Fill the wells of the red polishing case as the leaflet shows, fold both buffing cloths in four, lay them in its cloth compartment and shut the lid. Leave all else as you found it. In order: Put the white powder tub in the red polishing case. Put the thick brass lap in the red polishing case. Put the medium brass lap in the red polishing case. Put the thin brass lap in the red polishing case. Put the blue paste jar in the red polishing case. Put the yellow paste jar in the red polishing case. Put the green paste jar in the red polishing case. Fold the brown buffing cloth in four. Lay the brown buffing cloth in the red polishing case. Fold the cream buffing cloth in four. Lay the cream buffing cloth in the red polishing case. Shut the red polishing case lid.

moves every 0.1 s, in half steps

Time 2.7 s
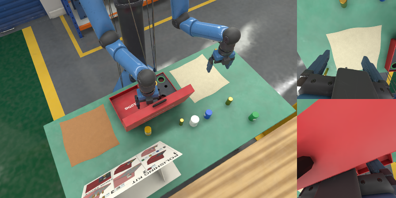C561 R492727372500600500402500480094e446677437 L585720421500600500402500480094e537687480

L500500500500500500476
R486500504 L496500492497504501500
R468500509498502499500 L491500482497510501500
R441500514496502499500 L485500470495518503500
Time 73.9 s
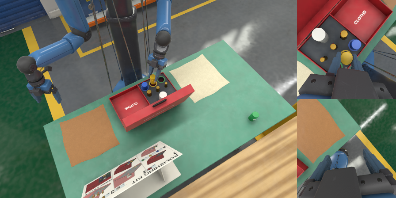C561 R368717374499598480400500506094e408679453 L498733417476589460415500552033e515657517

L498508502
L500510500
L500512500
L500512500
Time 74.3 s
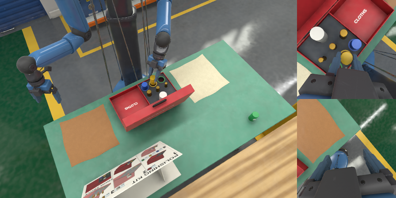C561 R368717374499598480400500506094e408679453 L497736417476589460415500552033e516658516

L500510500
L500510500
L500510500
L500510500
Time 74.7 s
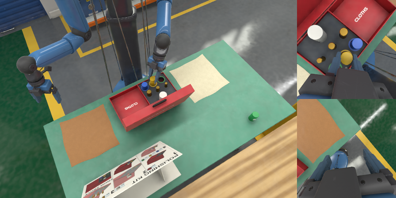C561 R368717374499598480400500506094e408679453 L497738417476589460415500552033e516658515

L500510500
L500510500
L500510500
L500510500
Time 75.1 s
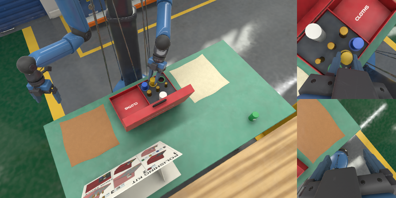C561 R368717374499598480400500506094e408679453 L497741417476589460415500552033e516659515

L500510500
L500510500
L500510500
hold
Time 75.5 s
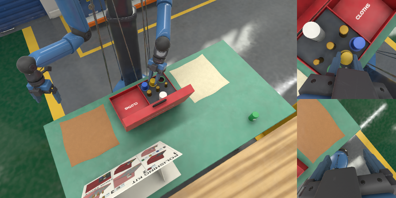C561 R368717374499598480400500506094e408679453 L497743417476589460415501552033e516659514

hold
L500500500500500500500
hold
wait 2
L500500500500500500510
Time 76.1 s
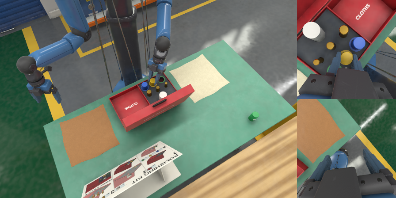C561 R368717374499598480400500506094e408679453 L497743417476588460415501552033e516659514

hold
hold
hold
L500498500
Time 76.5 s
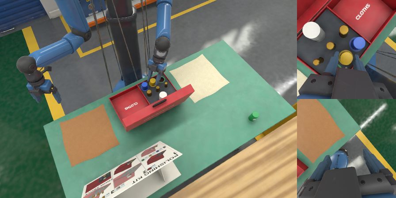C561 R368717374499598480400500506094e408679453 L497743417476588460415501552043e516659514

L500484500
L502466502502500500520
L506450501502500498500
L511442496505498497500
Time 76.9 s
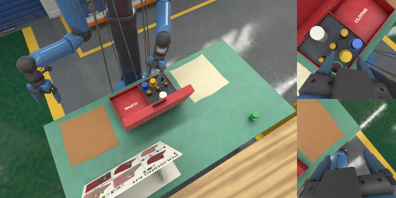C561 R368717374499598480400500506094e408679453 L498734417477589461414500552063e515658516

L531458490516496491500
L552482484528496485500
L564492478532496484500
L568494479534494483500
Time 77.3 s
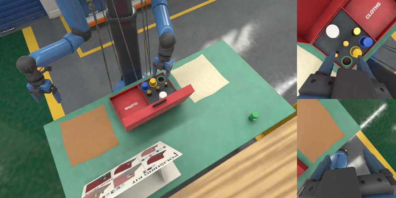C561 R368717374499598480400500506094e408679453 L510730414487597479413499549063e506664507

L569494482534494483500
L569494484532494482500
L570494486532492482500
L573492484528490483500
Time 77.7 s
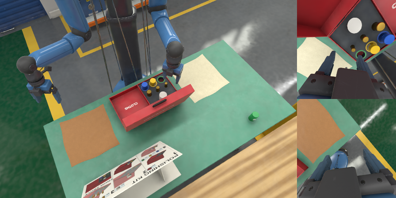C561 R368717374499598480400500506094e408679453 L525728410500600502410499544063e505673489

L584492479516480491500
L597494475502470498500
L605496475496466499500
L607498475494466499500
